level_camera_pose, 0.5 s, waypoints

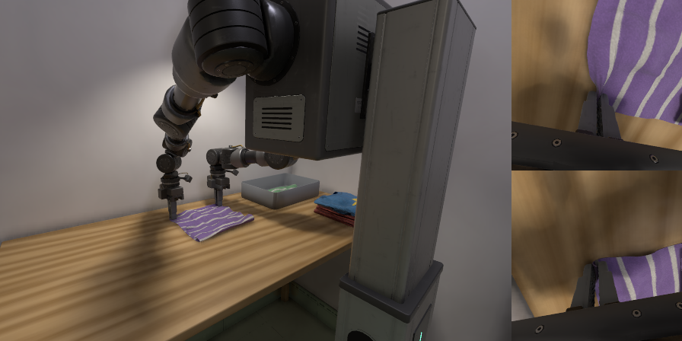R -157 377 1063, 2 100 -3, 68 -3 -74, 7. L -311 378 911, 2 100 -3, 67 -4 -74, 4. Base. Camera 391, 0 21 98, 100 -2 0
R461594516502600497568497426007 L422595478502600497567496426004 B500500500

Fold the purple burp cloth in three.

R461595515502600497568496426007 L422596477503600497567496426006
